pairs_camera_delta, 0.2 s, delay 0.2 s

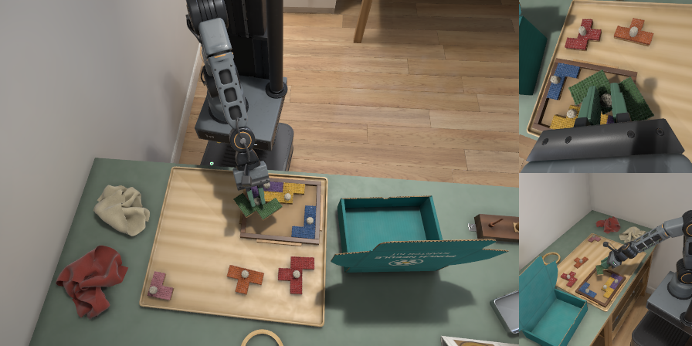R -7 79 1009, 22 93 28, -97 25 -6, 19. Base. Camera 1066, -6 -43 -90

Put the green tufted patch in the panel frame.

position x=+43 y=-11 z=+3 rotation rx=-1.3 ry=-7.5 rz=-14.6 grip=-19 | base forward=+0 left=+0 turn_left=+0.0
